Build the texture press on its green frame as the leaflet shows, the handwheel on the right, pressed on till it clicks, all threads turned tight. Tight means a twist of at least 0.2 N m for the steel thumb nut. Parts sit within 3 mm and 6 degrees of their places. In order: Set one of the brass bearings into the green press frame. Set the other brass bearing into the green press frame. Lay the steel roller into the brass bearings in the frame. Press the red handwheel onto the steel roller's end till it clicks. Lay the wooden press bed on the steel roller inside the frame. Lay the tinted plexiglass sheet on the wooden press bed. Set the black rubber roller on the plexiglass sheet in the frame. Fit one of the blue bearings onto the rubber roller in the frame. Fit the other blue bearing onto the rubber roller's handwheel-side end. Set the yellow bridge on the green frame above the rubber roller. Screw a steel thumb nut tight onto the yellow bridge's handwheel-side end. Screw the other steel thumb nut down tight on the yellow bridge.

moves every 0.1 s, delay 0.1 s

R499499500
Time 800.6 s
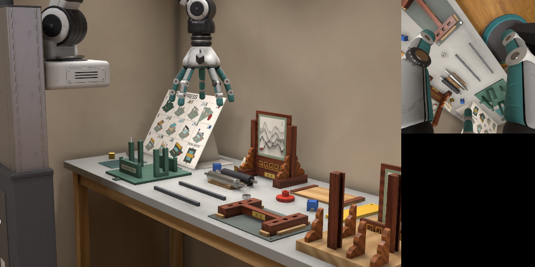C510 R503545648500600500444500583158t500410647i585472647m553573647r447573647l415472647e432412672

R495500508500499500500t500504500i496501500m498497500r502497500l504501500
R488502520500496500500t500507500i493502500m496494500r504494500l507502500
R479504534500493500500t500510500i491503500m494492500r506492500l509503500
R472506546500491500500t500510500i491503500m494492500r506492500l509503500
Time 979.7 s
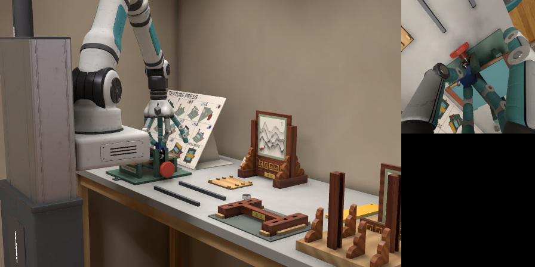C510 R467591728503600496439505579021t500481646i589471645m511515647r489515646l411471645e446461657

R500509499
R500506498
R500503498
hold
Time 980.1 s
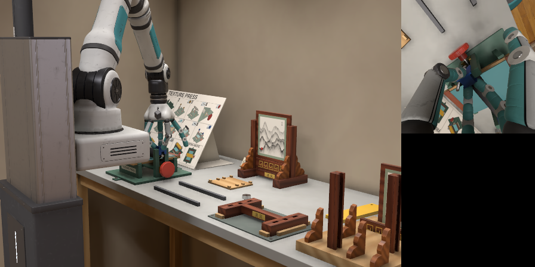C510 R467595728502600496439505579021t500481646i589471645m511515647r489515646l411471645e447462659

Rm502489495r498491497
hold
Rt500511494m501492497r500494498
Rt500504498m500497499r500498499
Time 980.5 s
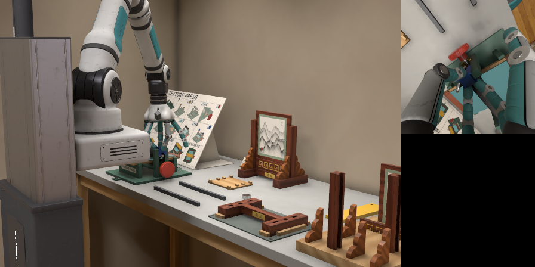C510 R467595728502600496439505579021t500481646i589471645m511515646r489515646l411471645e447462659

Rt500499500m500500501r499500500
Rm501500500r499500500
Rm501500500r499501500
Rt500500499m501501500r499501500
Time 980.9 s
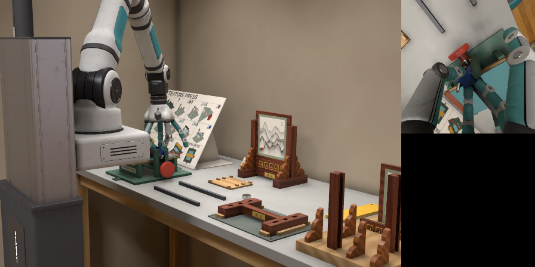C510 R467595728503600496439505579024t500479647i589471645m511516647r489516646l411471645e447462659

Rt500497500i502499499m503503500r497502500l498499499
Rt500494500i509497495m505505500r496504500l491497495
Rt500495500i513496492m504504500l487496492
Rt500498500i517495489l487496492
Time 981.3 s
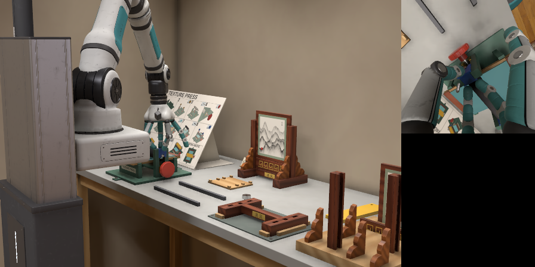C510 R467595728503600496439505579033t500475647i593470643m514520647r486519646l406470643e447462659

Ri514495491l487496491
Ri508497494l490497492
Ri506498495l492497493
hold
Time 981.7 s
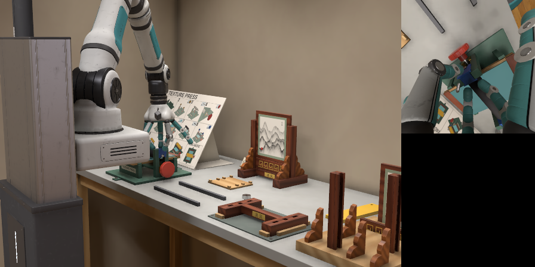C510 R467595728503600496439505579036t500474647i609465633m516521647r485521646l393465634e447462659

hold
R500485498501503500500t500496500m502503500r498504500
R503471497501508500500t500493500m504506500r496506500l499500499
R513460490501520500500t500490500m506508500r494509500
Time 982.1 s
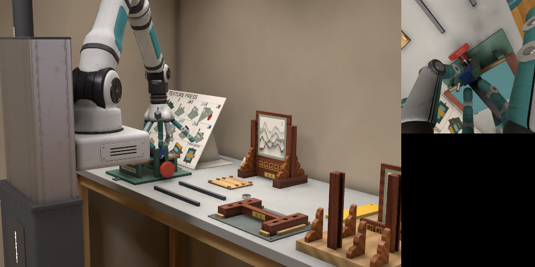C510 R467593728502600496440504580038t500473647i612464630m516522647r484521646l388464630e446461658

R525458481501531499500t500490500m506509500r493509500
R538467473501535499500t500489500m507509500r493510500
R545480468501535499500t500490500m506508500r494508500
R549490466500532499500t500494500m504506500
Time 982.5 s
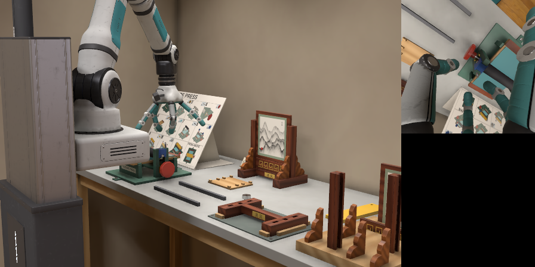C510 R477577721502600497475503597063t500460647i612464630m523531647r477532646l387464629e447455645

R550495465500529499500
R550499465500528499500
R550499465501528499500
R550499465501528499500
